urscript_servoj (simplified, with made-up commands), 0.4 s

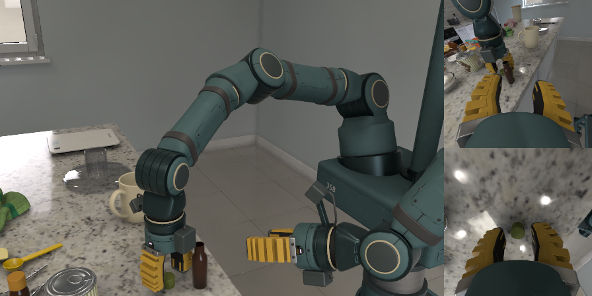R joints -11 74 19 52 -41 68 -80, 680 50 27, 0 0 -100, -89 -46 0, 43. L joints 30 36 12 122 88 46 -2, 541 146 108, 51 -81 -30, -85 -43 -29, 50. Torso joints 151. Camera 851 638 500, -40 -84 -36, -91 42 1
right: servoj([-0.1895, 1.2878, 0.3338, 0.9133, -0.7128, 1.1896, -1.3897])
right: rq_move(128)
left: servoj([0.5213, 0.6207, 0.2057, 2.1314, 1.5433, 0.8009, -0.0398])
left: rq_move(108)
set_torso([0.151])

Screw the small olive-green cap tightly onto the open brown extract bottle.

right: servoj([-0.1865, 1.2985, 0.3302, 0.9110, -0.7145, 1.1805, -1.3908])
right: rq_move(244)
left: servoj([0.5452, 0.6530, 0.2235, 2.1546, 1.6620, 0.8220, -0.1018])
left: rq_move(112)
